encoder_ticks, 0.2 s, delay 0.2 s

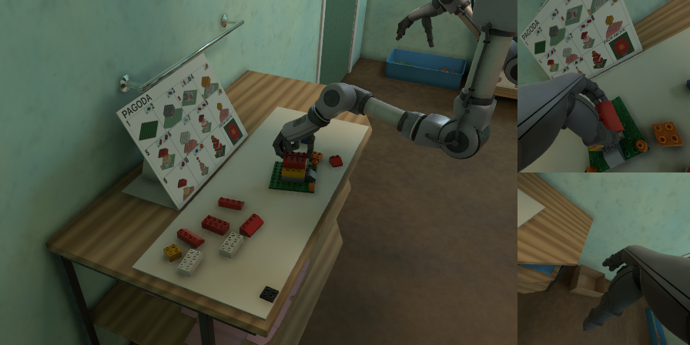R joints -6 6 135 0 -91 0, 401 -303 993, 1 -10 -100, 100 1 1, 96, tips 15 -12 123, 26 105 124, 5 106 125, -16 106 122, -40 102 103. L joints -7 4 102 -16 -63 36, 438 340 833, 1 -2 -100, -86 -51 0, 57, tips 16 -7 125, 23 -80 125, 5 -80 125, -12 -43 56, -28 -41 51. Torso joints 534. Base. Camera -202 1265 1583, 52 -62 -59, -77 -64 0
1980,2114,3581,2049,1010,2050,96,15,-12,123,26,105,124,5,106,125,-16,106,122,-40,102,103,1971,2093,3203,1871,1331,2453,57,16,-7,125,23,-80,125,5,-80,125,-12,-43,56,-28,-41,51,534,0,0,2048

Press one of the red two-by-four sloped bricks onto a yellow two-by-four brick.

1979,2115,3581,2050,1010,2050,96,15,-12,123,26,105,124,5,106,125,-16,106,122,-40,102,103,1966,2095,3202,1876,1340,2457,43,19,-41,119,22,-62,122,5,-62,120,-12,-43,56,-28,-41,51,534,0,0,2048
